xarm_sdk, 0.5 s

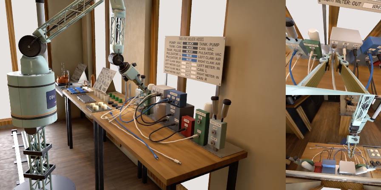R 741 275 248, 56 44 -70, 61 -79 0, 13. Base. Camera 947 -1480 639, -12 96 -24, 99 13 2
arm.set_servo_cartesian([741.4, 274.6, 247.5, -179.9, -45.3, 37.8])
arm.set_gripper_position(65)
base.move(0.0, 0.0, 0.0)

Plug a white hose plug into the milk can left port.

arm.set_servo_cartesian([763.7, 294.0, 246.5, -179.8, -45.0, 37.4])
arm.set_gripper_position(0)
base.move(-0.1, 0.0, 0.0)
